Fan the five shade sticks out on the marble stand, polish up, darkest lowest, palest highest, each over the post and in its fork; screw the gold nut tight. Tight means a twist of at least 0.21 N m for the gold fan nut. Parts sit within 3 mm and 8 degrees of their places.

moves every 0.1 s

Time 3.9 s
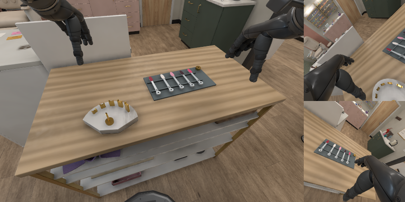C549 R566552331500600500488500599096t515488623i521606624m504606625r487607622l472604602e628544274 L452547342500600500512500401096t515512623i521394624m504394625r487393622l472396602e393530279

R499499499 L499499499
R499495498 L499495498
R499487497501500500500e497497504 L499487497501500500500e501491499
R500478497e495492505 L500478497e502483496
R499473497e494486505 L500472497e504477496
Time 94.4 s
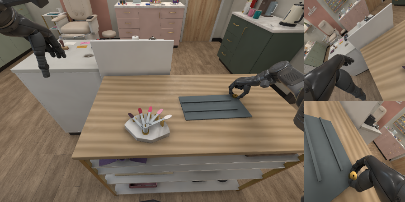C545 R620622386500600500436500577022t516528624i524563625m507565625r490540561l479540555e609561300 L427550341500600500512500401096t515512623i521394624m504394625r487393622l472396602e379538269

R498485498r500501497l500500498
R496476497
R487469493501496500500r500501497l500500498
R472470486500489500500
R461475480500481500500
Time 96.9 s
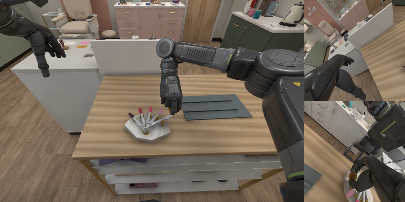C545 R521598338500600500517500401021t515528624i524562625m506565625r490543556l478542551e576544317 L427550341500600500512500401096t515512623i521394624m504394625r487393622l472396602e379538269

R455499477500466500500t500514496i499495499e450481505
R456499477500470500500t501516495i499494498e453491503
R456499477500477500500t500513497i499495499m499491497e456498501
R462501480500486500500t500511497i499496499m499492497e462502500
R471504485500493501500t500510498e472502499
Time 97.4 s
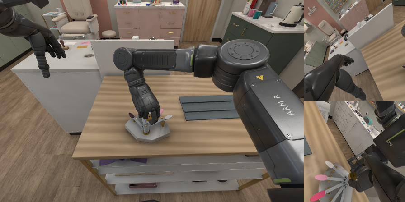C545 R499598328501600500556500417021t515528624i524563625m506565625r490543556l478542551e553539319 L427550341500600500512500401096t515512623i521394624m504394625r487393622l472396602e380538269

R483507490t501511497
R493507495
R499505498m500493497
Rt500511497
hold
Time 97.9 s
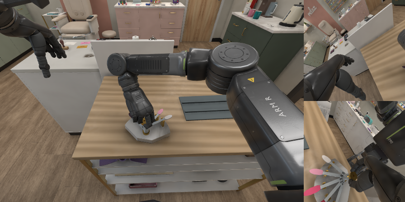C545 R495601326500600500556500417021t515527624i524563625m506565625r490543556l478542551e548541318 L427550342500600500512500401096t515512623i521394624m504394625r487393622l472396602e380538269

R501499499
hold
hold
hold
R503500500
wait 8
R502499499
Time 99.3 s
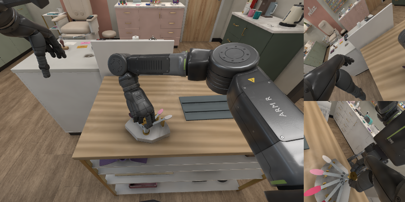C545 R496602326500600500556500417021t515527624i524563625m506565625r490543556l478542551e549541319 L427550342500600500512500401096t515512623i521394624m504394625r487393622l472396602e380538269

R503500498
R503502498
R503503498
R502504499
R501504499
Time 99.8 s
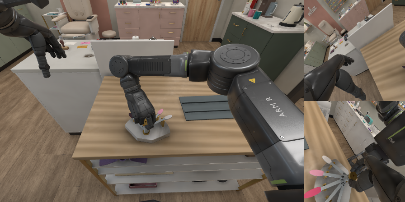C545 R497603326500600500556500417021t515527624i524563625m506565625r490543556l478542551e550542319 L427550342500600500512500401096t515512623i521394624m504394625r487393622l472396602e380538269

R500504499
R501503499
R501504499
R501505499t499511498
R501503499
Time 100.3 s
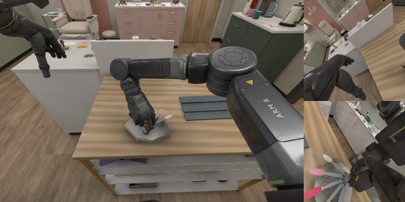C545 R496606326500600500556500417021t515528624i524563625m506565625r490543556l478542551e549544319 L427550342500600500512500401096t515512623i521394624m504394625r487393622l472396602e379538269

R501501499500500500500t499512497
R501499499t499514496i499495498m500492497
hold
hold
Rt499513496i499495499
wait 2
R500499499500507500500t499511497i499497499m500493498
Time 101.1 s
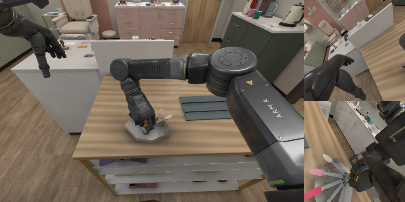C545 R497606326500600500556500417021t515528624i524563625m506565625r490543556l478542551e549544319 L427550342500600500512500401096t515512623i521394624m504394625r487393622l472396602e379538269

R500499499500521500500
R501500498500534500500i499496499
R501500498500543500500t499513497i499495499m500491497
R500499498500547501500t499512497m500492497
R500499498500549501500t500514496
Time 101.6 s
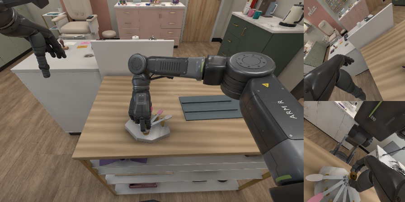C545 R496606325500600500490500400021t515527624i523563625m507565625r490543556l478542551e561547319 L427550342500600500512500401096t515512623i521394624m504394625r487393622l472396602e379538269

R500500499500550501500t500516495i499494498m499491496
R500500499500549500500t500511497i500497499m499493497
R500499499500549500500t500512497
R500499499500549500500t500514497i499496499m500492498
R500499500500549501500t500511497i499497499m500493498
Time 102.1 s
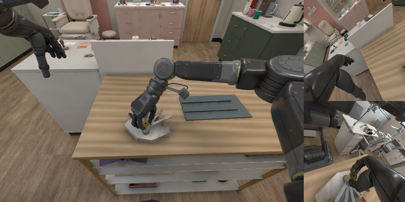C545 R496606325501600500417501445021t515527624i524562625m506565625r490543556l478542551e583547315 L427550342500600500512500401096t515512623i521394624m504394625r487393622l472396602e379538269

R500499500501549501500
R500500500501549500500t500512497
R500500501501548500500t500513497i499495499m500491497
R502500502506541500500t501515496i499494498m500491496
R504501502510535498500t500516496m500490496
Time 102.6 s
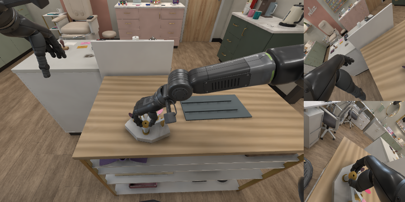C545 R496606326502600505402501521021t516528624i524563625m506565625r490543556l478542551e591531309 L427550342500600500512500401096t515512623i521394624m504394625r487393622l472396602e379538270

R504500501506540497500i499493498
R502499501498554501500t499514496
R500499502494565506500
R500500502496563506500
R500500501499556503500
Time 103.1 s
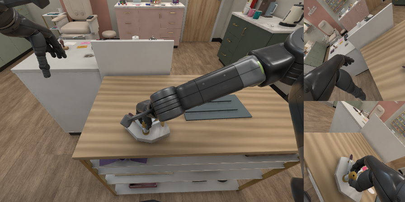C545 R495606326500600499461501592021t515528624i524563625m507565625r490543556l478542551e582530312 L427550342500600500512500401096t515512623i521394624m504394625r487393622l472396602e379538270

R501501500501551500500
R501500500501550499500
R501500500500549499500
R502500500500549500500
R502500500500549500500
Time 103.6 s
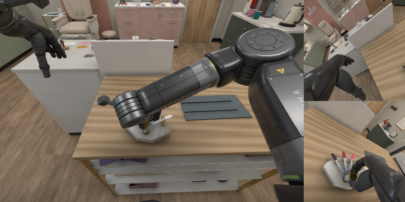C545 R496606326499600500546500589021t514527624i524562625m507565625r490543556l478542551e560533317 L427550342500600500512500401096t515512623i521394624m504394625r487393622l472396602e380538270

R502500499500550500500t501516495i499495498
R502500499500544500500t502515496i499496499m499491497
R502500499500525500500t502516495
Rm499490496
R501500499500501500500i499495498
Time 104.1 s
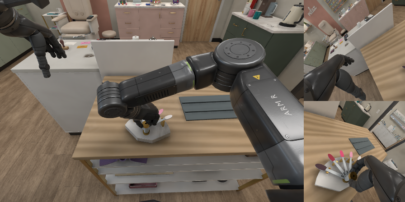C545 R496606326500600501583500556021t515528624i524562625m506564625r490543556l478542551e550539318 L427550342500600500512500401096t515512623i521394624m504394625r487393622l472396602e380538269

R501500499t501516496
hold
Re499495499 Lt501499500i500499500
Lt524485503i501491496m500495499r500499500
Lt552455494i503480490m500483497r499490497l499497498
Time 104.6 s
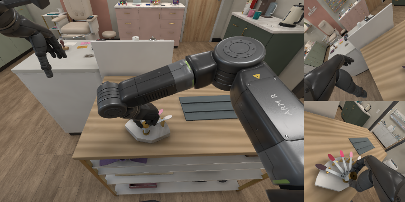C545 R496606326500600500583500556021t515528624i524562625m506564625r490543556l478542551e549538318 L427550342500600500512500401096t528505625i521391623m504391625r487392621l472396602e380538269

Lt558426475i505465475m500470490r498479491l496495496
Lt531411456i505468474m500462481r496475486l491488490
Lt495425457i503481483m500475486r496474481l489482483
Li501492491m501486489
Lt483479487m501493493r499490490l496491490
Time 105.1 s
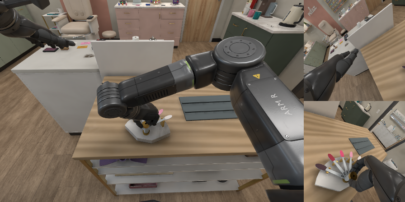C545 R496606326500600500583500556021t515528624i524562625m506564625r490543556l478542551e549538318 L427550342500600500512500401032t563402577i526359601m504351607r483358601l461380589e380538269

Lt490492495r499496495l498497496
Rt500510497i499496499m500494498 L502501497t494496499m500497496l499498497
R501500499500498500500t500502500i500499500m500498500e499495499 L506510492500502500500i501497496
R501500498500494500500t500499500i500501500m500501500e500490498 L510520487501504500500r500499500
R501501497500487500500t500499500i500502500m500502500e502486497 L513529481502509500500
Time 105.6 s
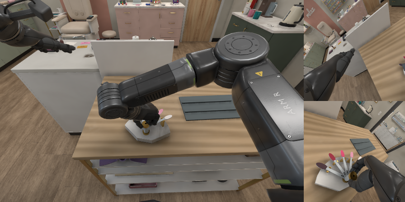C545 R496606326500600500580500561023t516526624i524564625m506566625r490543556l478542551e549536318 L430556338500600501508501400028t556396575i527360601m505347602r482355597l461379588e378540268

R501501497500478500500t500498500i500502500m500502500 L515535477502514499500
R501500497500463500500t500498500i500502500m500502500 L516538475502517499500
R502500498500450500500t500498500i500502500m500502500 L517539475503518499500i500497496
R502499499500444500500 L518539475503519499500
R502498499500443501500i500500499 L518540475503519498500
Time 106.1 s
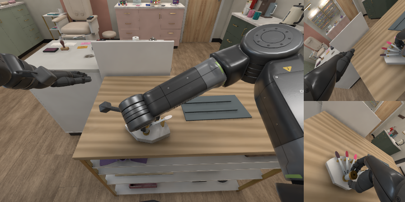C545 R496607326501600500514500599029t515524624i524568625m506568625r490543556l478542551e562531317 L438577326502600505477506403028t556396575i526359601m505347602r482355598l461379588e371551256

R502498499500443501500 L517540475503519498500
R502499500500443500500e555501487 L516539476502518499500
R501499500500446500500i500499500 L515538477502517499500
R501499500499449501500 L514536478502516499500
R501498500499457501500e527495488 L512528481502514499500
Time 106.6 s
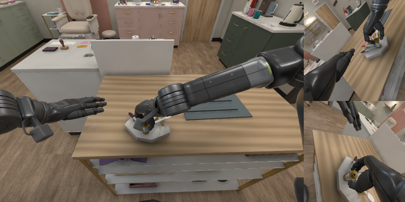C545 R496606325501600500427501568029t515524624i524567625m506569625r490543556l478542551e587531311 L445596314506599509448511415028t556396575i526359601m505347602r482355598l461379588e366558244

R502498500500464501500 L511525484502512499500
R501498500500469501500 L509522486502510499500
R501500501500470501500 L509522487501509499500
R501499501500470501500e503504500 L510521489501509499500
R501499501500471501500 L511521490501508499500
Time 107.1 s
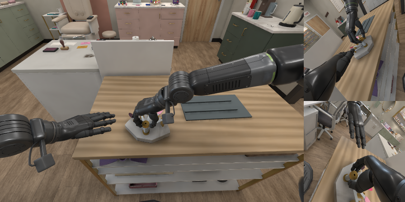C545 R496607326500600500402500518029t515524624i524567625m506569625r490543556l478542551e592530309 L450609308510599510434514426028t556396575i526359601m505347602r482355598l461379588e366562240

R501499501500470500500 L512522490501508500500
R501500500500467500500i500502500r500498504l500499503 L514522493501507500500
R501499500500461500500i500502501m500501500e492531510 L517522501
R500499500500455500500r500499503 L520523508
R500499500500448500500r500498504l501499505e468523516 L521521512e510516527
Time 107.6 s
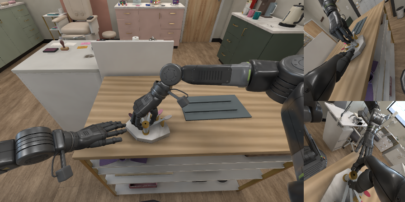C545 R496607326500600500412501452031t515524624i524569626m506570625r490541559l478541554e588545313 L459621308511599510429514431028t556396575i526359601m505347602r482355598l461379588e368569246

R500500500499444500500i500501500 L517518514
R500499500500443500500m501500500r500498504l500500503e450509515 L513515512501501500500
R500499499500442500500r500500502l500500502 L509515507
R500499499501442500500r500500502e447501508 L505512503
R500500498501442499500r500500502l501499502 L503511500
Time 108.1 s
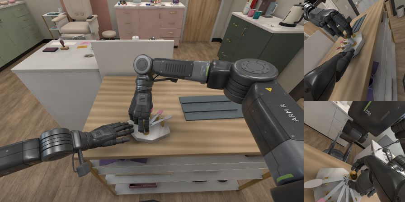C545 R496607326499600500496499400031t515524624i524570625m507570625r490540564l478540558e565551319 L464629313511599510428515432028t556396575i526359601m505347602r482355598l461379588e372575254

R500499499501442499500r500500502e452495501 L501509500
R500499500501445499500e458485498 L499508498m500501502
R501499501501463499500r500501501 L499508498i501498497m500501502
R502499501501484499500e489490498 L499508498m500501502
R503500501501497499500 L500507498i501499498m500503504
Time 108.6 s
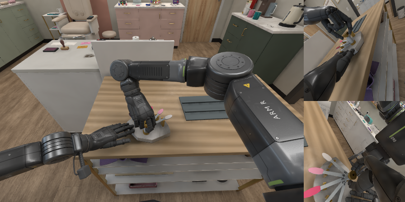C545 R496607326500600499556500417031t515524624i524570625m507570625r490540566l479539560e549547320 L464631313513598513428518433032t556396575i527356596m505343598r482354596l461379588e373576253

Li501500499
Li500503502m500505506
L500505499i501501499m500506507r500502502
Li501503502
Li501500498m500506507
Rt500505500i500495500m500495500 Li501500497r500502502
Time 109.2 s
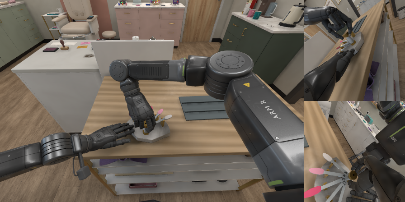C545 R496606326500600500556500417031t515524624i524570625m507570625r490540566l479539560e549546320 L464631313513598514429519433031t556396575i526356596m505344599r482354596l461379588e372576253

Li501499496m499506507
Ri500495500 Lm499507508
Rt499499500i500494500m499500500 Li501499497r500503503
Rt500505499i499497499m499497499r500500499 Li500499500m500508509
Rt501512497i499495498m499494498r500500497l500500498 Lm500509510
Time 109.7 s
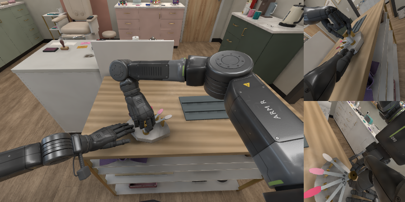C545 R496606326500600500556500417024t515527624i524565626m506566625r490540566l479539560e549546320 L464631313513598514428519433033t556396575i528354592m504344598r482354596l461379588e372576253

Rt501513497m500494498 Lm500510511
Rr500500497l501500497 Li499502504m500511511r501503504
R501499499500507500500i499494499m500494498r500500497l501501497 Li499502504m500511512r501504504
R501499499500523500500r500500497 Lm500512512r501504504
R501499500500539501500t501512497r500500497l500500498e524502502 L500505498496499503500m500511512r501504504
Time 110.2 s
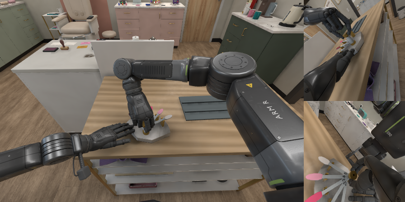C545 R496607326500600500538500407022t515528624i524565626m506565625r490540561l479540555e551547320 L464631313513598514428519433031t556396575i527355596m504345599r482355597l461379588e372576253

R502499500500549501500m500494498r500500497l500500498 Li500500499m500512512r501503503
R502499500500554500500t501513497i499494498l500500498e545500498 Li500501500m500512512
R501500500500556500500t501515496i499493498m500493498r500501497l500501498 Li500500499m500512513r501502503
R501500499500557500500t502516495i498492497m500492497l500501498e551495492 Li500502502m500512513
R502499499500556501500t502516495 Li500501502m500513513r501502504
